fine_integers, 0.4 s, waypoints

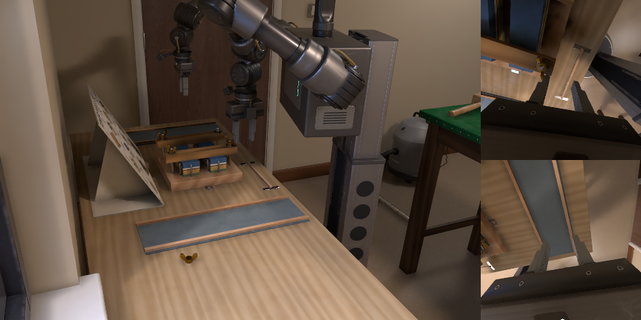R 478 -340 163, 0 1 -100, 21 -98 -1, 44. L 298 77 127, 1 -1 -100, -95 -33 0, 43. Base. Camera 495 1387 661, -13 -90 -42, -99 13 2
47777,-34024,16258,-31172,-3271,-29,4387,29812,7656,12682,25557,-18217,137,4323,0,0,0

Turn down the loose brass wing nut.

47833,-33939,16293,-31184,-3276,-25,4387,30044,8352,12665,25637,-18203,51,4370,-1,0,2
